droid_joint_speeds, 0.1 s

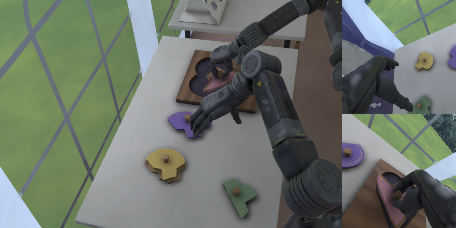R joints 31 109 -24 124 66 -60 65, 425 -470 893, 2 -5 -100, 89 -45 4, 9, tips 16 31 124, 24 56 126, 7 54 125, -10 42 58, -22 41 53. L joints 128 5 -81 85 80 -97 78, 498 -77 1078, 0 0 -100, -100 0 0, 96, tips 15 12 123, 21 -106 124, 4 -106 125, -13 -107 122, -28 -104 102. Torso joints 173. Base. Camera 602 637 1905, 1 -68 -73, -99 8 -9

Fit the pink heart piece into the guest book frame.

[-0.12, -0.13, 0.05, -0.06, -0.11, -0.18, 0.20, 1.00, 0.000, 0.000, 0.000, 0.000, 0.000, 0.000, 0.000, 0.000, 0.000, 0.000, 0.000, 0.000, 0.000, 0.000, 0.000, 0.00, 0.00, 0.00, 0.00, 0.00, 0.00, 0.00, 0.00, 0.000, 0.000, 0.000, 0.000, 0.000, 0.000, 0.000, 0.000, 0.000, 0.000, 0.000, 0.000, 0.000, 0.000, 0.000, 0.000, 0.000, 0.000, 0.00]
